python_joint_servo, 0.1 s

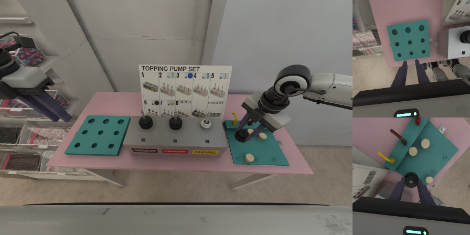R joints 95 64 -103 117 -92 81 -63, 399 -288 81, 1 0 -100, -90 -45 0, 41. L joints 111 77 -97 112 -81 101 -146, 385 384 207, 0 0 -100, -3 -100 0, 28. Torso joints 355. Base. Head 0 52. Camera 145 0 514, 61 0 -79, 0 -100 0
right.servo_j([1.661, 1.118, -1.804, 2.047, -1.614, 1.417, -1.104])
right.gripper.move(0.041)
left.servo_j([1.933, 1.346, -1.688, 1.956, -1.408, 1.756, -2.547])
left.gripper.move(0.028)
torso.move(0.355)
base.move(0.000, 0.000, 0.000)
head.move(0.001, 0.909)

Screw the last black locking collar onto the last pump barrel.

right.servo_j([1.735, 1.067, -1.732, 2.042, -1.510, 1.522, -1.388])
right.gripper.move(0.033)
head.move(0.002, 0.909)
